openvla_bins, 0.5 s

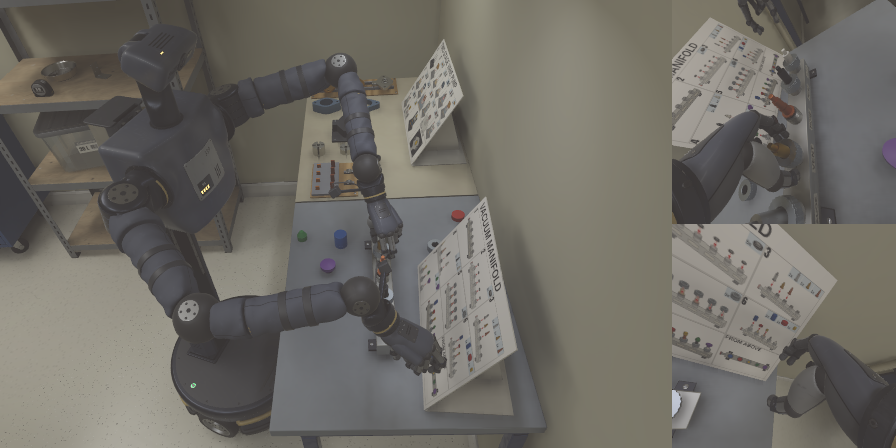R 161 279 1005, 7 72 69, 94 18 -28, 58, tips 15 11 124, 24 83 125, 6 84 125, -10 40 66, -21 39 60. L 121 64 1326, 7 71 70, -41 -62 67, 52, tips 15 -13 124, 23 -80 126, 6 -80 126, -10 -40 66, -21 -39 60. Base. Camera 1062, -7 -72 -69

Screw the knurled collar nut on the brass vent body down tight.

128 128 128 128 128 128 154 128 128 128 128 128 128 128 128 128 128 128 128 128 128 128 128 128 128 123 80 81 138 128 128 128 128 128 128 128 128 128 128 128 128 128 128 128 128 128 128
